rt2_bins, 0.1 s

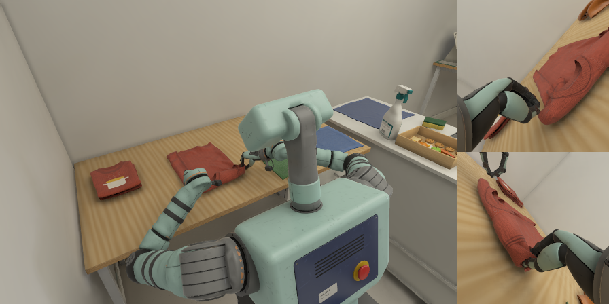R 622 -159 811, 31 22 -93, 76 53 38, 0, tips 13 33 105, 19 43 106, 3 37 105. L 590 103 845, 32 -2 -95, -95 4 -32, 0, tips 14 -40 100, 17 -46 103, 4 -50 103. Base. Camera -197 337 1523, 74 -38 -55, -48 -88 -4

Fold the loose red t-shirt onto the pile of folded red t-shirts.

0 128 128 128 128 128 128 255 128 128 128 128 128 128 128 128 128 132 123 134 128 134 130 224 126 140 134 128 121 132 128 125 130 128 128 128
